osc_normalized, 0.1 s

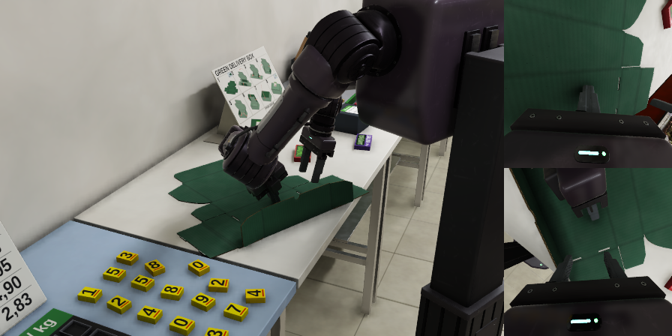R 448 -85 90, 10 18 -98, 97 -25 5, 60. L 496 -2 16, 15 -49 -86, -9 -87 48, 0. Base. Camera -627 982 783, 71 -57 -41, -62 -78 0

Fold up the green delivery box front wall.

[0.053, -0.035, -0.012, -0.004, 0.037, -0.192, -0.09, 0.000, 0.000, 0.000, 0.000, 0.000, 0.000, 1.00, 0.000, 0.000, 0.000]
